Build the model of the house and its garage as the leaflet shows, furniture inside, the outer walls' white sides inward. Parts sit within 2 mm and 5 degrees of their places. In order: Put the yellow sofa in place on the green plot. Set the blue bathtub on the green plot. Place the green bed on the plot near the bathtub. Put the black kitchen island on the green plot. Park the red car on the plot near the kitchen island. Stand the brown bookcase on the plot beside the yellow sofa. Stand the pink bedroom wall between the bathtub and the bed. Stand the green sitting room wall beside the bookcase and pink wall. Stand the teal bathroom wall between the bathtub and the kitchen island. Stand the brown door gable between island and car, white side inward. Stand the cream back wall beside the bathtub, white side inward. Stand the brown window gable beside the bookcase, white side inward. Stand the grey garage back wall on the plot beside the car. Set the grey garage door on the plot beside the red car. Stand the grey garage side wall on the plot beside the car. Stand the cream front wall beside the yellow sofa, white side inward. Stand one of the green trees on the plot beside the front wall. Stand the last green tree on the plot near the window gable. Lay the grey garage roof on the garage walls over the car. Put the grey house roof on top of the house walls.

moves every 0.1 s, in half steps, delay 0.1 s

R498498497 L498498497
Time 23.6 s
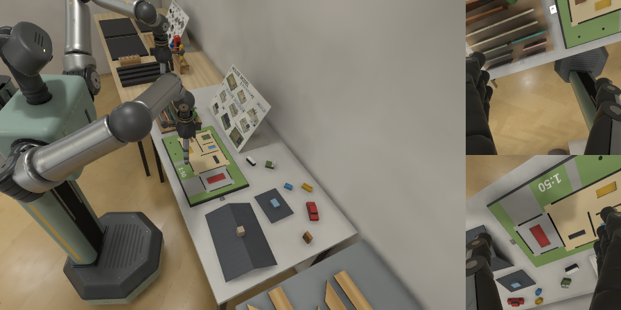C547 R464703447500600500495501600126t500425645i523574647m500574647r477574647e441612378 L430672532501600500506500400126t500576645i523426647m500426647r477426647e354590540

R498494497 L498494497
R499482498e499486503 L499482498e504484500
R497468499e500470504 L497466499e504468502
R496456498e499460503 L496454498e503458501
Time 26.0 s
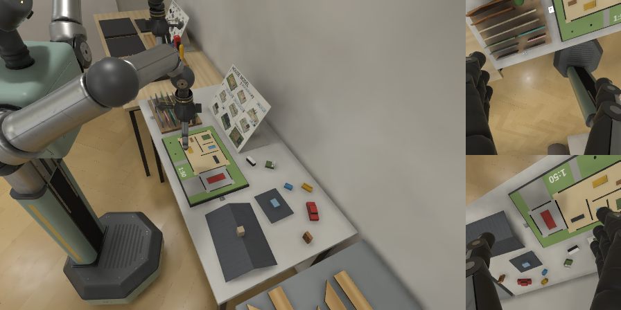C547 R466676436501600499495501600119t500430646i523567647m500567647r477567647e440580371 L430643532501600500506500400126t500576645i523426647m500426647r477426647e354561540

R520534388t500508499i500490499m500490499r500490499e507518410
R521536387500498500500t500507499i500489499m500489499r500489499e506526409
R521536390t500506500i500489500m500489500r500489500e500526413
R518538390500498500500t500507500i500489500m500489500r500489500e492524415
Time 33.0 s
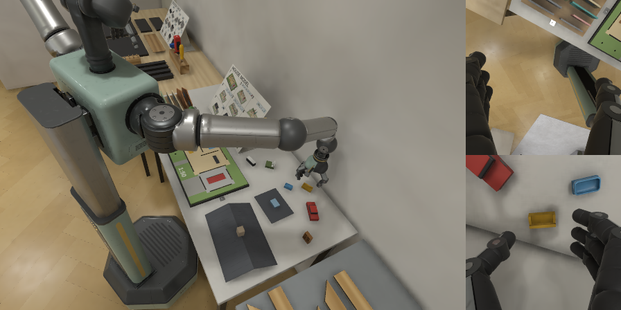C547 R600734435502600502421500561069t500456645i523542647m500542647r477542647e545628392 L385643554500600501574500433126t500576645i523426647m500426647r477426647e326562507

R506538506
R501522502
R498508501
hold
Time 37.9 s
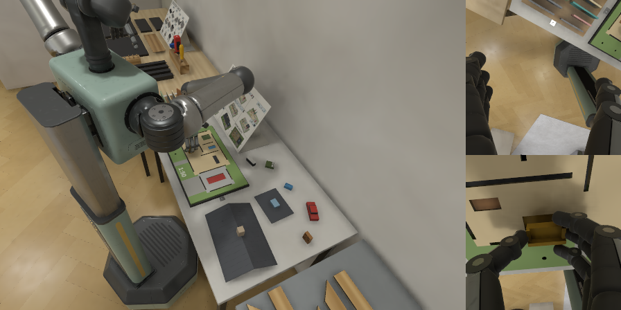C547 R459742487495600493544496410043t500473645i523519645m500533647r477519645e512628457 L385643554500600500574500433126t500576645i523426647m500426647r477426647e326562507

hold
R499500498
hold
hold
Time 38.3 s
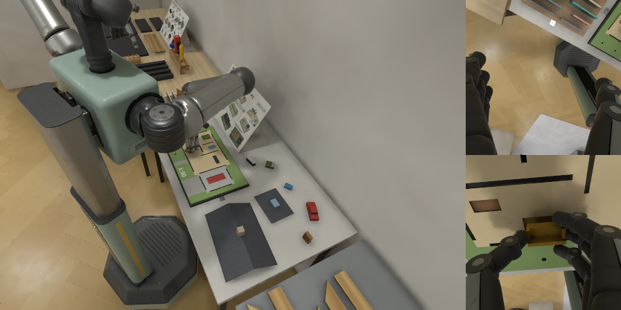C547 R459743487495600494544497410043t500473645i523519645m500533647r477519645e512628457 L385643554500600500574500433126t500576645i523426647m500426647r477426647e326562507

hold
R502498496
R504498495
hold
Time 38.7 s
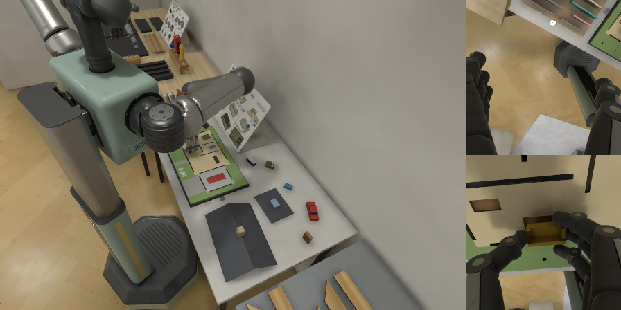C547 R459743487495600494544497410043t500473645i523519645m500533647r477519645e512628457 L385643554500600500574500433126t500576645i523426647m500426647r477426647e326562507

hold
R499498498501500497500
hold
R500500500500500500500
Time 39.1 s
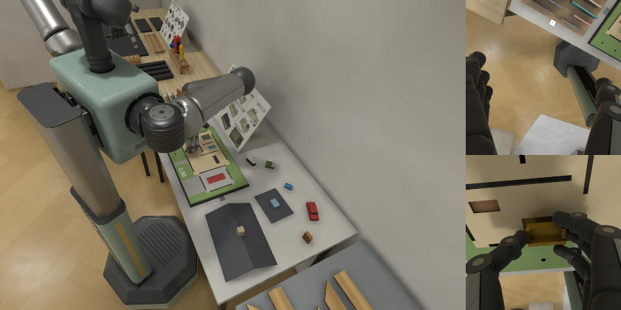C547 R460743487496600494544496410043t500473645i523519645m500533647r477519645e512628457 L385643554500600500574500433126t500576645i523426647m500426647r477426647e326562507

R500500504499502503500
R501498506
R501500506501500502500
R499506503
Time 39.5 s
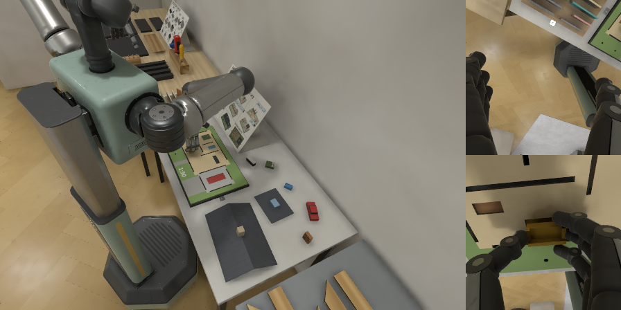C547 R460743488495600494543496410043t500473645i523519645m500533647r477519645e512628457 L385643554500600500574500433126t500576645i523426647m500426647r477426647e326562507

R499510498
R501510497
R501508497
R499506498e497502502
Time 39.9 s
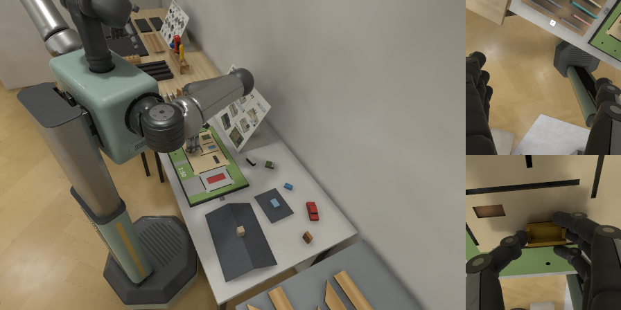C547 R460745489495600494543497410043t500473645i523519645m500533647r477519645e512630457 L385643554500600500574500433126t500576645i523426647m500426647r477426647e326562507

Re497496502
R501500497
Rt500510497m500482496
hold
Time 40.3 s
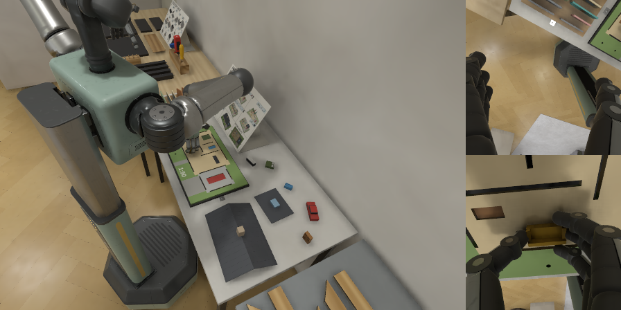C547 R460746489495600494543497410043t500473645i523519645m500533647r477519645e511630458 L385643554500600500574500433126t500576645i523426647m500426647r477426647e326562507

hold
R501498497t500506499m500489498
Rt500501500m500498500
Rt500499500i500501500m500501500r500501500
hold
Rt500499500i500502500m500501500r500502500
R501498497t500499500i500502500r500502500
R500494496t500496500i500505500m500504500r500505500
R500488496t500491500i500512501m500507500r500512501
R499474498t500490500i500515501m500508499r500515501
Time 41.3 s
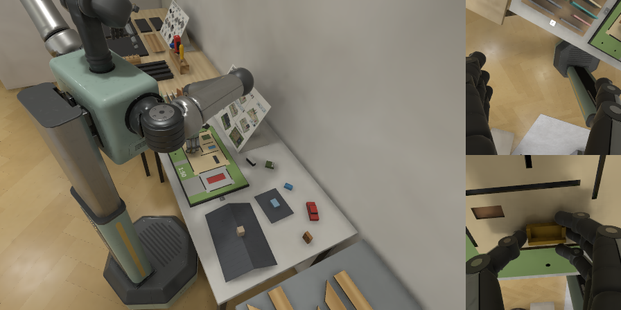C547 R460745489494600494543497410050t500469645i523523645m500537647r477523645e511629458 L385643554500600500574500433126t500576645i523426647m500426647r477426647e326562507

R503460498500502500500m500505499
R515462490500504500500m500501500
R533472481502508499500i500504500m500499500r500504500
R566482470502516499500m500497500
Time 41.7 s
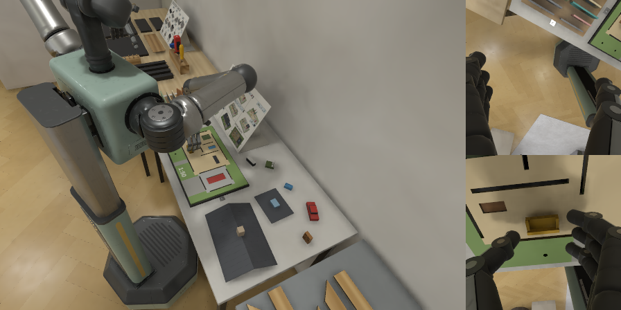C547 R461739488494600494542497409064t500462645i523536646m500543647r477536646e514625456 L385643554500600500574500433126t500576645i523426647m500426647r477426647e326562507

R594490458502522499500
R608496451502524499500m500497500
R614496448501526497500m500497500e565484412
R614498448501526497500e553482415
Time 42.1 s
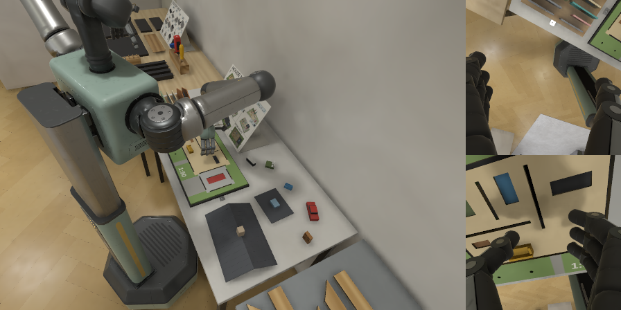C547 R480736480495600496528498404062t500461645i523538646m500540647r477538646e527622442 L385643554500600500574500433126t500576645i523426647m500426647r477426647e326562507

R612500449501526497500e553500403
R614500448501526497500e551512393
R615502447501526497500
R615502449501526497500e529514404
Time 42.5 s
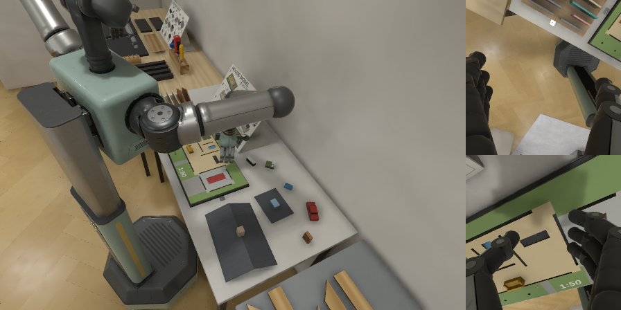C547 R508736468496600498505498400060t500461645i523538646m500538647r477538646e539621420 L385643554500600500574500433126t500576645i523426647m500426647r477426647e325562507

R615504449501526497500e523520405
R614504448501526497500e514510418
R614504448501526497500e509500431
R611504451500526496500e504514439 L499498498e506498501
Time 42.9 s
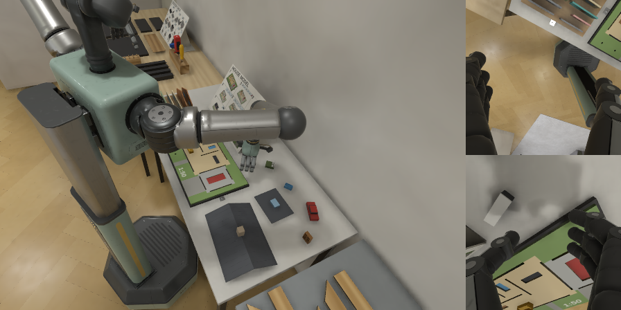C547 R530737458497600499487499401060t500461645i523538646m500538647r477538646e545624399 L385643554500600500574500433126t500576645i523426647m500426647r477426647e325562507

R613506450500526496500e502522447 Le505500504
R614508448501526497500
R610508450501526497500
R607510452500526496500
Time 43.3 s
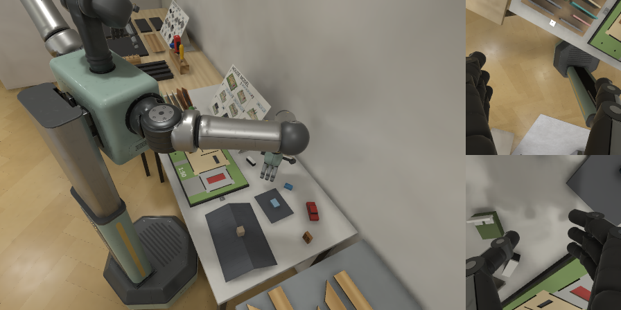C547 R559739446499600500466499406060t500461645i523538646m500538647r477538646e545626387 L385643554500600501574500433126t500576645i523426647m500426647r477426647e326562507

R600512456500524496500
R576514467501518497500
R552514477499512498500
R524508490499506498500
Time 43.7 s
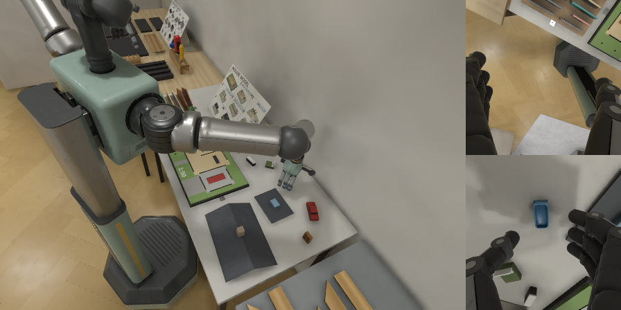C547 R578742438500600500451500413060t500461645i523538646m500538647r477538646e545629385 L385643554500600501574500433126t500576645i523426647m500426647r477426647e326562507

R504504495
hold
R497498499
hold
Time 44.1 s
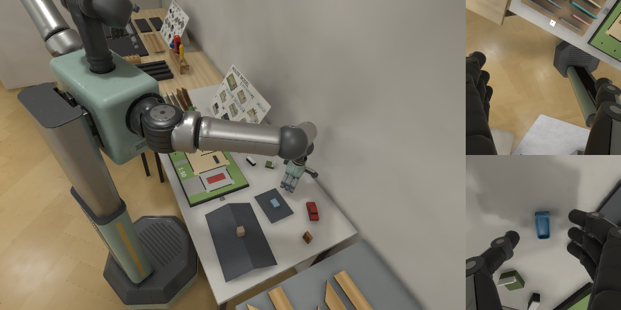C547 R580743437501600499450500414060t500461645i523538646m500538647r477538646e545630386 L385643554500600501574500433126t500576645i523426647m500426647r477426647e326562507

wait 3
R497498499
R496498500
hold
hold
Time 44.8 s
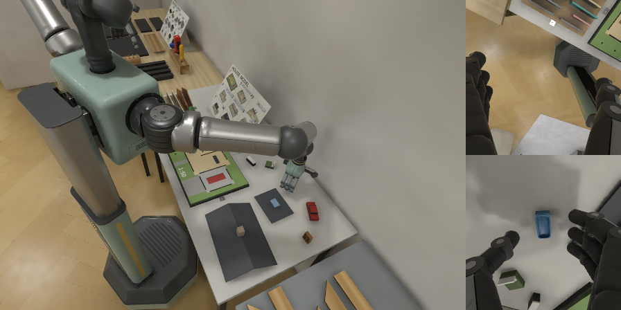C547 R580743437501600499450500414060t500461645i523538646m500538647r477538646e545630386 L385643554500600501574500433126t500576645i523426647m500426647r477426647e326562507

hold
Rt500504500i500497501m500496500r500497501
R497500499t500507500i500493501m500493500r500493501
Rt500510500i500490500m500490500r500490500
R499502498t500512500i500488500m500489500r500488500
Rt500512500i500488500m500488500r500488500
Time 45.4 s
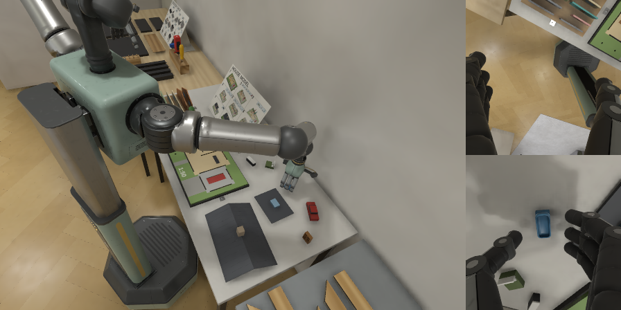C547 R580744437501600499450500414049t500466645i523532647m500532647r477532647e545630386 L385643554500600501574500433126t500576645i523426647m500426647r477426647e326562507

R499502498t500512500i500488500m500488500r500488500
R499506498t500512500i500488500m500488500r500488500
R499512498t500512500i500489500m500488500r500489500
R499516498500498500500t500504499i500497499m500497499r500497499
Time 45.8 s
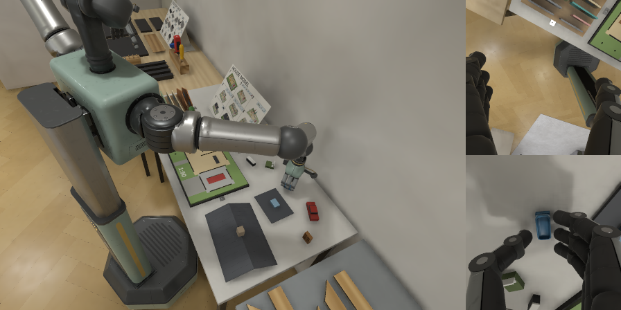C547 R580744437501600499450500414026t500477645i523520647m500521647r477520647e545631386 L385643554500600501574500433126t500576645i523426647m500426647r477426647e326562507

R497518499t500501500i500498500m500498500r500498500
R499514498t500502500i500497500m500497500r500497500
R499512498t500502500i500499500m500499501r500499500
R499512498t500506498i500498499m500497499r500497499
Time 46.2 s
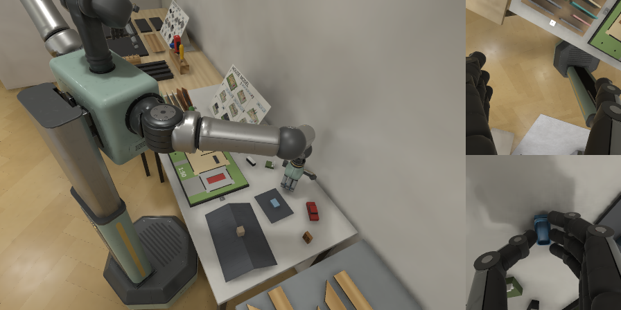C547 R580748437501600499451499413013t500484645i523514647m500514646r477514647e545633388 L385643554500600501574500433126t500576645i523426647m500426647r477426647e326562507

Rr500498499
Rm500495498
hold
hold
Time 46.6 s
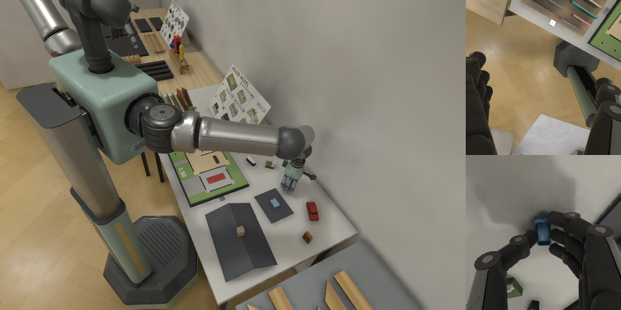C547 R580748437501600499450500413013t500485644i523514646m500515647r477514647e545633388 L385643554500600500574500433126t500576645i523426647m500426647r477426647e326562507

R498506497
R494494499
R489482505500498500500
R465478520500490500500m500497499e502482503
R438478537500482500500t500503499i500498499m500499500r500498499e502482511
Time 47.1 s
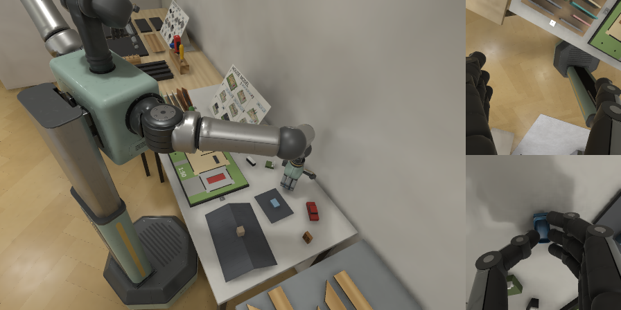C547 R579747438501600499451499413006t500488644i523512646m500511646r477512646e545632387 L385643554500600500574500433126t500576645i523426647m500426647r477426647e326562507

R415480549498476501500t500503499i500497499m500499500r500498499e502488522
R420486546498478501500t500499502i500499501m500500501r500499501e501490528
R458494524498488501500t500500501i500500501r500499500e498494520
Rt500496502i500502501m500502501r500502501
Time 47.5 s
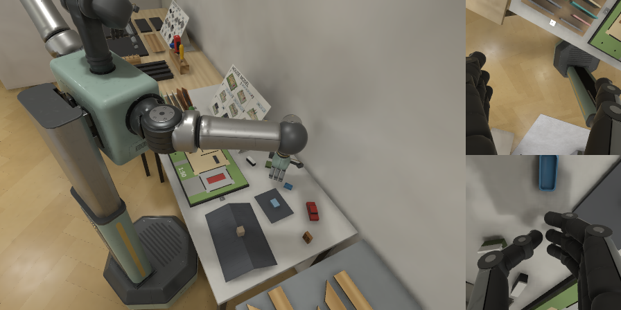C547 R564743447501600498465499406003t500490643i523510645m500510646r477510646e545628390 L385643554500600501574500433126t500576645i523426647m500426647r477426647e326562507

Rt500498501i500501500m500500501r500501500
R501498497t500499501i500499500r500500501
Ri500499500m500499500r500499500
hold
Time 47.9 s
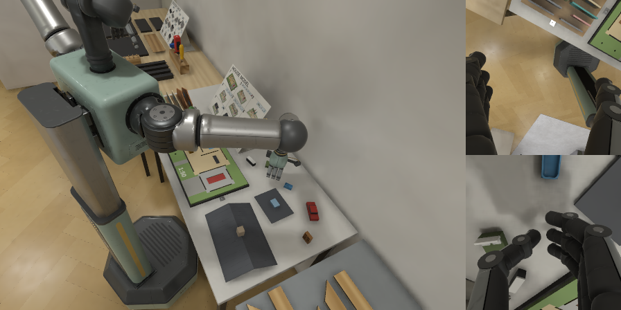C547 R563743448500600498467498406006t500488645i523512646m500511647r477511646e545628391 L385643554500600500574500433126t500576645i523426647m500426647r477426647e326562507

R501496497t500497500i500503500m500502500r500503500
R507488493500502500500t500494500i500506500m500506500r500506500
R518482487500506500500t500490500i500509500m500510500r500510500
R529484479502510499500t500489500i500511500m500511500r500511500
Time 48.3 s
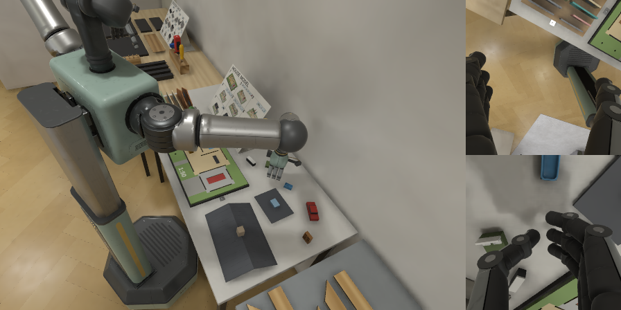C547 R563742447500600498466498406009t500486645i523513646m500512647r477513647e545628390 L385643554500600500574500433126t500576645i523426647m500426647r477426647e326562507

R540490473502512499500t500488500i500512500m500512500r500512500
R550496466500514500500t500490500i500510500m500510500r500510500
R553502464500516500500t500493500
R540512473502512499500
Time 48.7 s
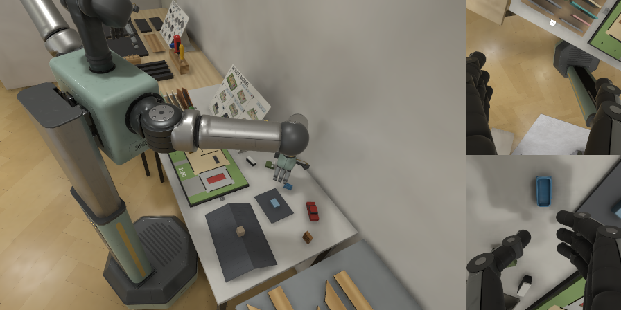C547 R572740442500600498458499409034t500474645i523525646m500525647r477526647e545627387 L385643554500600501574500433126t500576645i523426647m500426647r477426647e325562507

R526518481502508499500
R516514488500506500500
R510510494
R502506496
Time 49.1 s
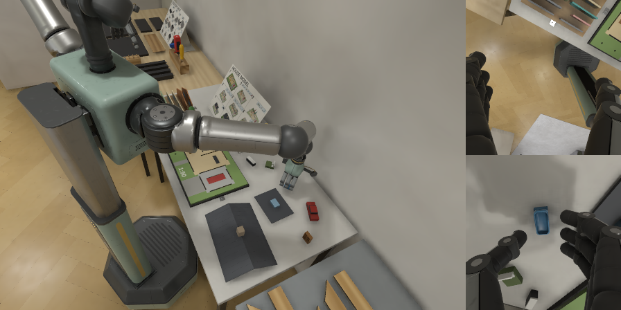C547 R579743437500600499451499413041t500470645i523528646m500529647r477529647e545629386 L385643554500600501574500433126t500576645i523426647m500426647r477426647e326562507

R499502498
hold
R499498498
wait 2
R497506499501498497500t500503500i500498500m500497500r500498500
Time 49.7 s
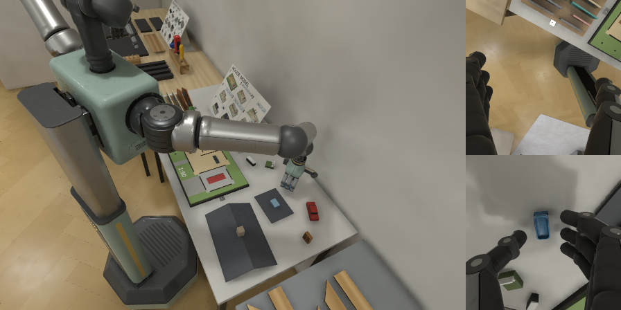C547 R580744437500600499451499413041t500470645i523529646m500529647r477529647e545630387 L385643554500600501574500433126t500576645i523426647m500426647r477426647e326562507

R498514501501496497500t500507500i500494500m500494500r500494500
R500520500500496500500t500510500i500491500m500490500r500491500
R499520498t500511500i500489500m500489500r500489500
R499516498t500512500i500488500m500488500r500488500
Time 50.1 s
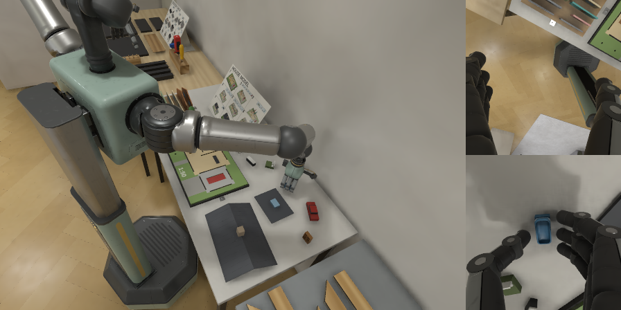C547 R580748437500600499453499412028t500476645i523522646m500522647r477523647e545632388 L385643554500600501574500433126t500576645i523426647m500426647r477426647e326562507

R498510501t500502500i500499500m500499500r500499500
R497506499t500506498i500498499m500497499r500498499
Rt500510495i500498498m500494497r500497498
Rt500513495i500494498m500492497r500494498
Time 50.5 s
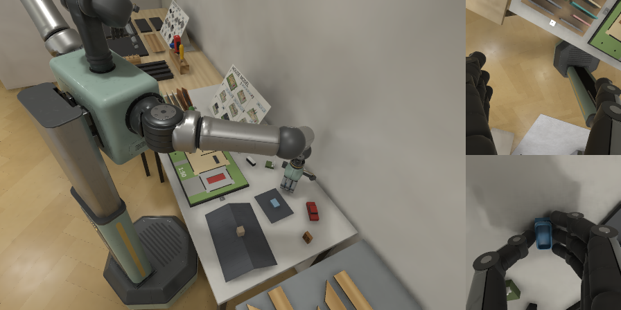C547 R580750437501600499453499412017t500483645i523517646m500517647r477517646e545633389 L385643554500600501574500433126t500576645i523426647m500426647r477426647e326562507

hold
Rm500491497r500494498
R497494499t500510496
R496482500500498500500
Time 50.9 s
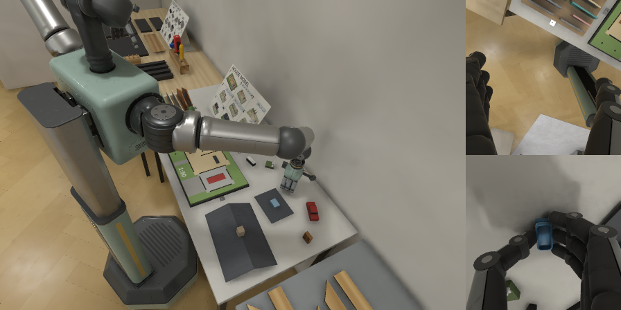C547 R580750437501600499453499412015t500484644i523515646m500517647r477516646e545633389 L385643554500600501574500433126t500576645i523426647m500426647r477426647e326562507

R489472505500496500500
R465474520500490500500
R438478537500484500500
R414482551498476501500e502486525
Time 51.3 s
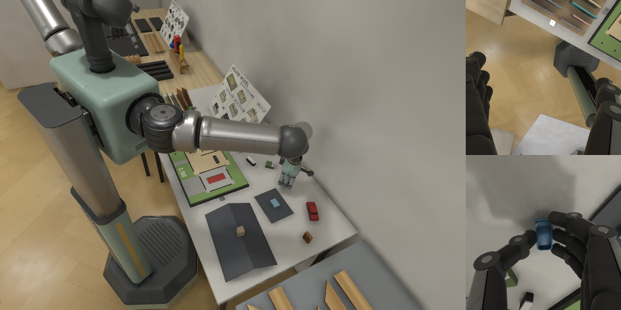C547 R575745440500600499458499409015t500484644i523515646m500517647r477516646e545631387 L385643554500600501574500433126t500576645i523426647m500426647r477426647e326562507

R400484563498472501500e501486539
R396488563498470501500e499488548
R395492561498470501500
R394492564498470501500
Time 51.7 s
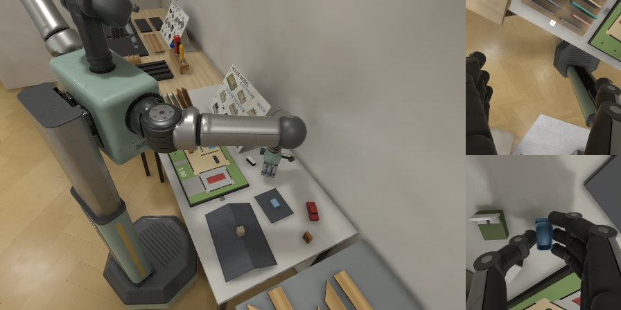C547 R553742454501600498478498402015t500484644i523515646m500517647r477516646e545628394 L385643554500600501574500433126t500576645i523426647m500426647r477426647e326562507

R395494561498470501500
R396494563498470501500
R394494564498470501500
R396494563498470501500
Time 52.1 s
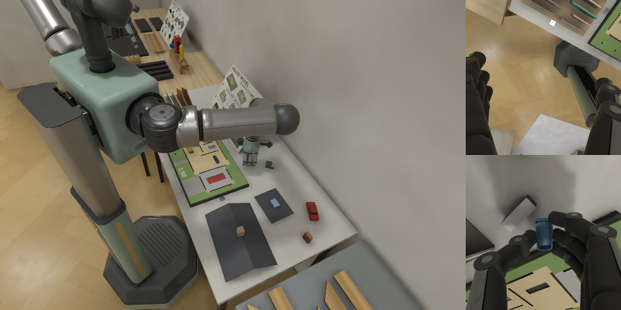C547 R530741468501600496501496400015t500484644i523515646m500517647r477516646e543628409 L385643554500600501574500433126t500576645i523426647m500426647r477426647e326562507

R397496562498470501500e466500597
R393498563498470501500e456502603
R397498562499470498500
R399500561500470500500
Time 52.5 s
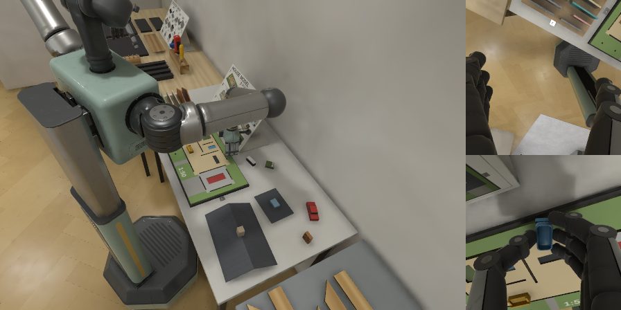C547 R510741481502600495521495402015t500484644i523515646m500517647r477516646e535629429 L385643554500600500574500433126t500576645i523426647m500426647r477426647e326562507

R408504553500474500500
R428506543500480500500
R453510527500486500500
R477508512
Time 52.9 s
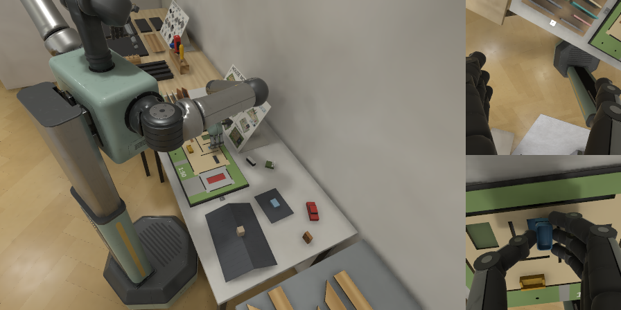C547 R490742493503600495540494409015t500484644i523515646m500517647r477516646e524631446 L385643555500600500574500433126t500576645i523426647m500426647r477426647e325562507

R496504500
R502502496
hold
hold
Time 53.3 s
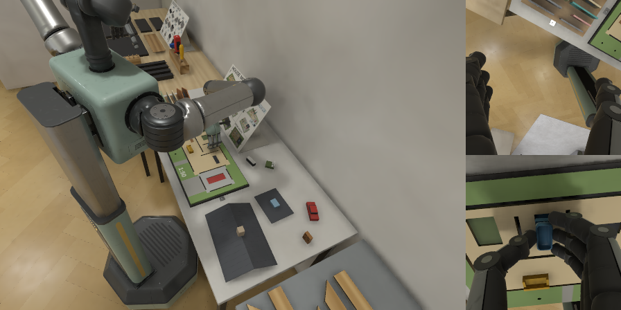C547 R487743495503600495543494410015t500484644i523515646m500517647r477516646e521632448 L385643554500600500574500433126t500576645i523426647m500426647r477426647e325562507

hold
hold
hold
R502498496
hold
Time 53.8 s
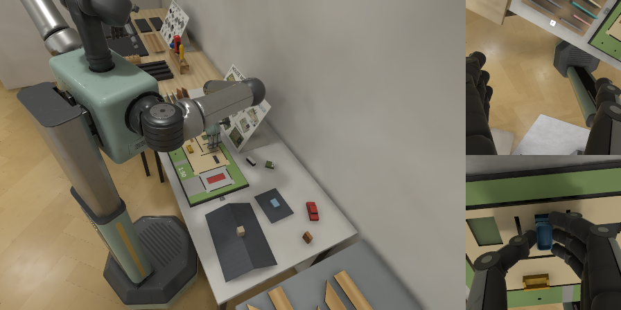C547 R487743495503600495543494410015t500484644i523515646m500517647r477516646e521632448 L385643554500600500574500433126t500576645i523426647m500426647r477426647e325562507

hold
hold
R501498497499496498500
R502498499499490498500
R502498499500490500500
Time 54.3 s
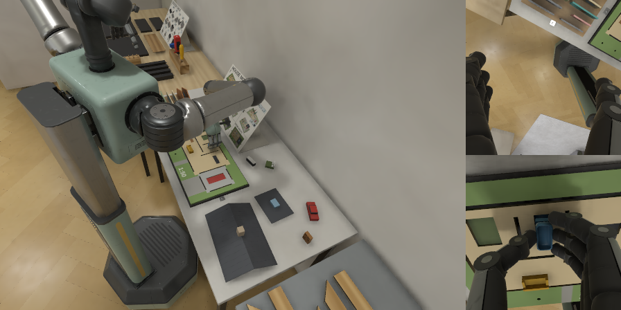C547 R487743495504600495544494410015t500484644i523515646m500517647r477516646e521632448 L385643554500600500574500433126t500576645i523426647m500426647r477426647e325562507

R501500497
R501504497500498500500
R499508498
R499508498
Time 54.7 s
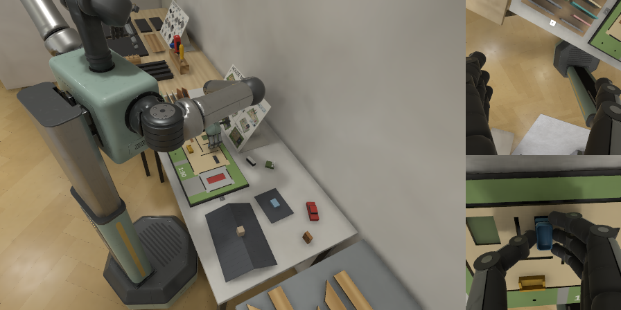C547 R488744495504600494548493413015t500484644i523515646m500517647r477516646e521632449 L385643554500600500574500433126t500576645i523426647m500426647r477426647e325562507

R501508497
R501508497
R500506496
hold
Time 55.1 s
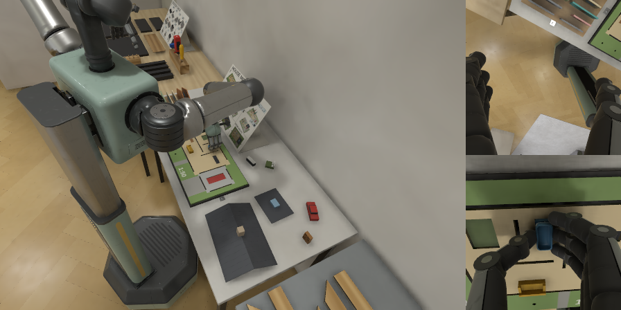C547 R488746495504600494548493413015t500484644i523515646m500517647r477516646e520633449 L385643554500600500574500433126t500576645i523426647m500426647r477426647e325562507

Rt500509497m500490496
hold
hold
Rt500506498i500497499m500494498r500497499
Rt500501500i500499500m500499500r500499500
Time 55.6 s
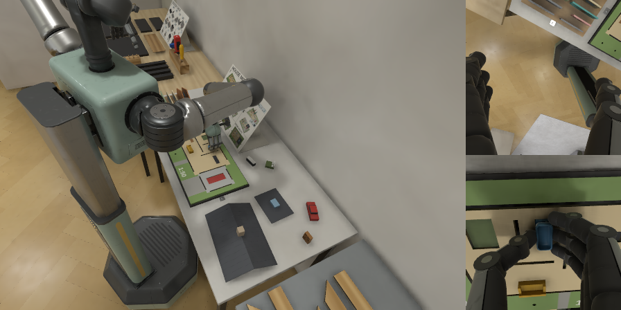C547 R488746495504600495548493413015t500484644i523515646m500517646r477516646e521633449 L385643554500600500574500433126t500576645i523426647m500426647r477426647e325562507

R500500496t500499500i500501500m500501500r500501500
hold
Rt500499500i500501500m500501500r500501500
Rt500499500i500501500m500501500r500501500
